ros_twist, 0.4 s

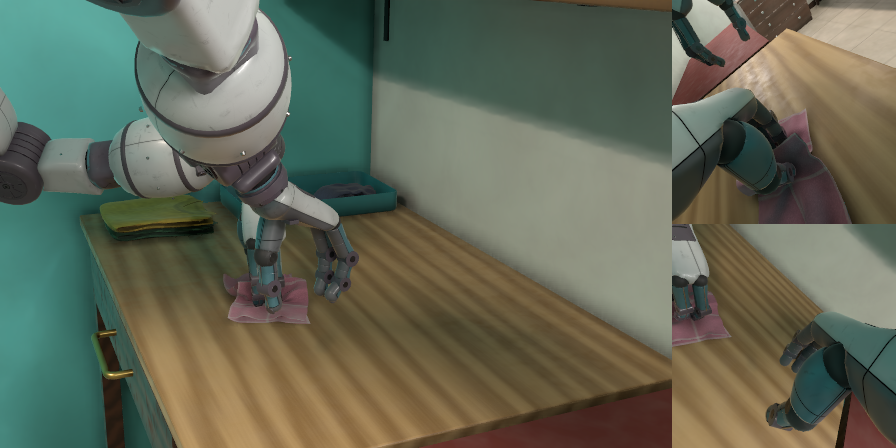R 565 -161 119, -1 -1 -100, 94 35 -1, 62, tips 21 17 153, 30 99 155, 6 99 155. L 569 97 20, 1 0 -100, 3 100 0, 20, tips 22 -42 152, 30 -83 154, 6 -83 154. Base. Camera 288 -1158 543, 30 91 -30, 95 -31 1

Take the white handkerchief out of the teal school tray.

right_twist: {linear: {x: 0.000, y: 0.000, z: 0.000}, angular: {x: 0.00, y: 0.00, z: 0.00}}
right_gripper: {position: 0.062}
right_thumb: {thumb_x: 0.000, thumb_y: 0.000, thumb_z: 0.000}
right_index: {index_x: 0.000, index_y: 0.000, index_z: 0.000}
right_middle: {middle_x: 0.000, middle_y: 0.000, middle_z: 0.000}
left_twist: {linear: {x: 0.000, y: 0.007, z: 0.116}, angular: {x: 0.00, y: -0.01, z: 0.04}}
left_gripper: {position: 0.030}
left_thumb: {thumb_x: 0.000, thumb_y: 0.020, thumb_z: 0.000}
left_index: {index_x: 0.000, index_y: 0.003, index_z: 0.000}
left_middle: {middle_x: 0.000, middle_y: -0.003, middle_z: 0.001}
cmd_vel: {linear: {x: 0.000, y: 0.000}, angular: {z: 0.000}}
